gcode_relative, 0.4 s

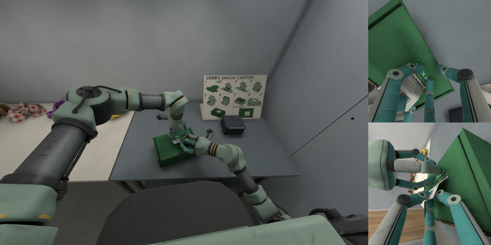R 470 -56 910, 59 76 -27, -37 -5 -93, 0, tips 0 -8 147, 6 4 146, -5 4 146. L 540 -32 895, 12 3 -99, 97 21 12, 29, tips 0 23 146, 20 -11 146, -19 -11 146. Base. Head -8 46. Camera 104 -12 1433, 69 -10 -72, -14 -99 0

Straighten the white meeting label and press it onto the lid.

T1 G91 G1 X1.4 Y0.3 Z-0.6 A-0.7 B2.9 C-0.1 S0.1
T2 G91 G1 X-6.7 Y-1.8 Z0.5 A0.0 B0.0 C0.0 S29.8
